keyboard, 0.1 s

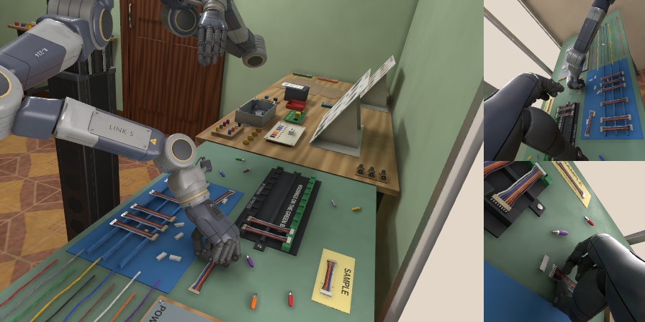R 3 492 521, -7 98 -19, 94 0 -35, 3, tips 18 33 106, 19 58 108, 7 44 65, -10 42 58, -22 41 53. L -81 172 934, 1 97 -26, -6 26 96, 96, tips 15 12 123, 21 -106 124, 4 -106 125, -13 -107 122, -28 -104 102. Base. Camera 490, 5 44 90, 99 -12 0

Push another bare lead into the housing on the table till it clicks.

R> d1 w2 q1 x3
